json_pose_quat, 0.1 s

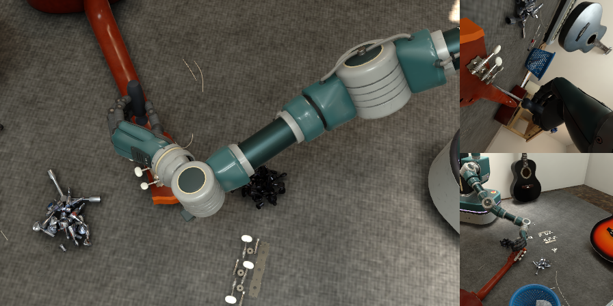R 583 -564 147, -55 -80 -24, 83 -55 -7, 19, tips 4 28 123, 21 60 125, 4 63 126, -13 64 123, -26 59 109. Camera 823 -87 1004, -34 -33 -88, -80 60 8
{"arm": {"position": [0.583, -0.564, 0.147], "rotation": [0.267, 0.685, 0.391, -0.554], "gripper": 0.019, "thumb": [0.004, 0.028, 0.123], "index": [0.021, 0.060, 0.125], "middle": [0.004, 0.063, 0.126], "ring": [-0.013, 0.064, 0.123], "little": [-0.026, 0.059, 0.109]}}

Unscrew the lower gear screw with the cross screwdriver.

{"arm": {"position": [0.583, -0.563, 0.149], "rotation": [0.259, 0.687, 0.382, -0.561], "gripper": 0.004, "thumb": [0.007, 0.051, 0.116], "index": [0.020, 0.051, 0.122], "middle": [0.005, 0.056, 0.124], "ring": [-0.013, 0.061, 0.122]}}
